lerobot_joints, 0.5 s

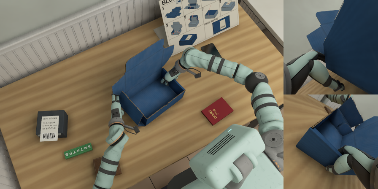R joints 70 46 -58 72 122 -70 -43, 595 -127 20, 11 1 -99, 3 100 2, 4, tips 9 33 104, 19 47 104, 4 52 103. L joints 32 41 -25 115 25 -49 62, 581 138 92, 51 -36 -78, -81 12 -58, 72, tips 13 2 105, 15 -82 105, 4 -82 105. Torso joints 196. Base. Camera 80 271 1323, 37 -18 -91, -47 -88 -2
{"right_j1.pos": 69.9, "right_j2.pos": 45.6, "right_j3.pos": -57.6, "right_j4.pos": 71.5, "right_j5.pos": 121.6, "right_j6.pos": -69.7, "right_j7.pos": -43.1, "right_grip.pos": 5, "right_thumb_x.pos": 8.8, "right_thumb_y.pos": 33.0, "right_thumb_z.pos": 103.7, "right_index_x.pos": 19.4, "right_index_y.pos": 47.1, "right_index_z.pos": 104.4, "right_middle_x.pos": 3.8, "right_middle_y.pos": 51.7, "right_middle_z.pos": 103.5, "left_j1.pos": 31.5, "left_j2.pos": 40.7, "left_j3.pos": -25.3, "left_j4.pos": 114.9, "left_j5.pos": 25.2, "left_j6.pos": -49.5, "left_j7.pos": 62.3, "left_grip.pos": 89, "left_thumb_x.pos": 12.5, "left_thumb_y.pos": 2.5, "left_thumb_z.pos": 104.5, "left_index_x.pos": 15.1, "left_index_y.pos": -81.9, "left_index_z.pos": 105.1, "left_middle_x.pos": 3.7, "left_middle_y.pos": -81.6, "left_middle_z.pos": 105.2, "t1.pos": 196.4, "forward.pos": 0.0, "left.pos": 0.0, "turn_left.pos": 0.0}

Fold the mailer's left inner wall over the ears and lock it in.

{"right_j1.pos": 70.1, "right_j2.pos": 45.5, "right_j3.pos": -57.9, "right_j4.pos": 71.5, "right_j5.pos": 121.6, "right_j6.pos": -69.6, "right_j7.pos": -42.9, "right_grip.pos": 0, "right_thumb_x.pos": 17.1, "right_thumb_y.pos": 62.6, "right_thumb_z.pos": 87.2, "right_index_x.pos": 16.4, "right_index_y.pos": 30.1, "right_index_z.pos": 95.4, "right_middle_x.pos": 3.9, "right_middle_y.pos": 45.9, "right_middle_z.pos": 100.6, "left_j1.pos": 60.5, "left_j2.pos": 59.1, "left_j3.pos": -56.7, "left_j4.pos": 102.7, "left_j5.pos": 66.8, "left_j6.pos": -27.1, "left_j7.pos": 28.5, "left_grip.pos": 93, "left_thumb_x.pos": 12.5, "left_thumb_y.pos": 3.5, "left_thumb_z.pos": 104.2, "left_index_x.pos": 20.8, "left_index_y.pos": -84.7, "left_index_z.pos": 105.1, "left_middle_x.pos": 3.7, "left_middle_y.pos": -82.4, "left_middle_z.pos": 105.1, "t1.pos": 196.3, "forward.pos": -0.1, "left.pos": 0.0, "turn_left.pos": 0.0}
